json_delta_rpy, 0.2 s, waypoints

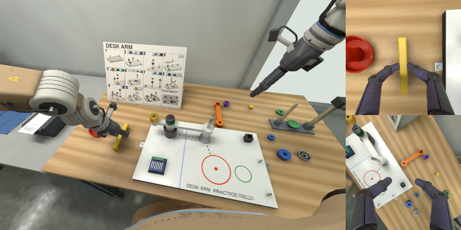R 359 -354 1079, 25 16 -95, 53 -85 0, 52, tips 0 -34 146, 0 34 146. L 435 136 857, 27 -11 -96, -40 -92 0, 12, tips 0 15 146, 0 -14 146. Base. Head -13 49. Camera 101 -19 1322, 64 -14 -75, -22 -98 0

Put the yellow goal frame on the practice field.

{"right": {"position": {"x": 0.2, "y": -0.1, "z": -0.3}, "thumb": {"thumb_x": 0.0, "thumb_y": 0.2, "thumb_z": 0.0}, "index": {"index_x": 0.0, "index_y": -0.3, "index_z": 0.0}}, "left": {"position": {"x": 0.1, "y": -0.4, "z": 5.9}, "grip": 0.00, "thumb": {"thumb_x": 0.0, "thumb_y": -15.9, "thumb_z": -7.0}, "index": {"index_x": 0.0, "index_y": 22.8, "index_z": -10.8}}}
